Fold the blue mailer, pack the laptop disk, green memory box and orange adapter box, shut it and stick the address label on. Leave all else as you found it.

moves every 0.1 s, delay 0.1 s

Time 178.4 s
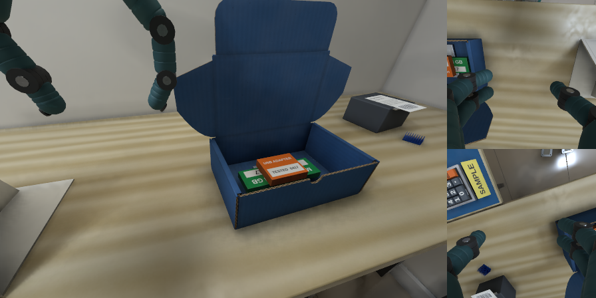C535 R588512289500600500400500500088t500447646i512552647m488552647e635445233 L474512291500600500403500475069t500544645i512458646m488458646e401443278 E500534

B491462528
B491462529
B490462529
B490463528
B491464527
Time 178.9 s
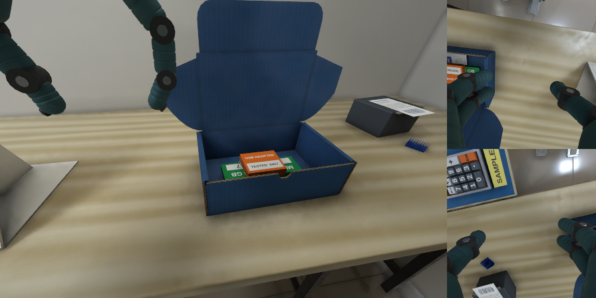C535 R588512289500600500400500500088t500447646i512552647m488552647e635445233 L474512291500600500403500475069t500544645i512458646m488458646e401443278 E500534

B492465527
B492466526
B492469524
L499500500 B492471522
B493473520
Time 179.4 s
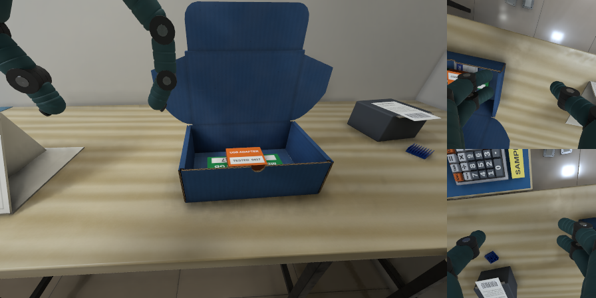C535 R588512289500600500400500500088t500447646i512552647m488552647e636445233 L474512291500600500403500475069t500544645i512458646m488458646e402443276 E500534

B494477517
B495480515
B496484513
B497488510
B498491506
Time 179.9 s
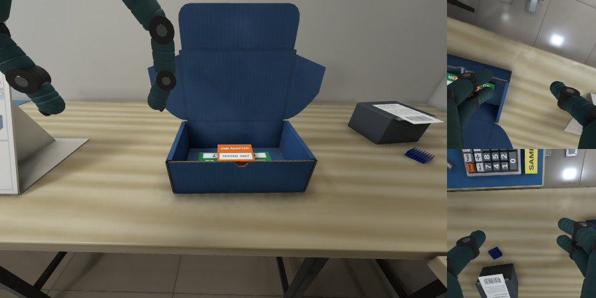C535 R588512289500600500400500500088t500447646i512552647m488552647e635445233 L474512291500600500403500475069t500544645i512458646m488458646e401443277 E500534

B499495503
hold
hold
hold
hold
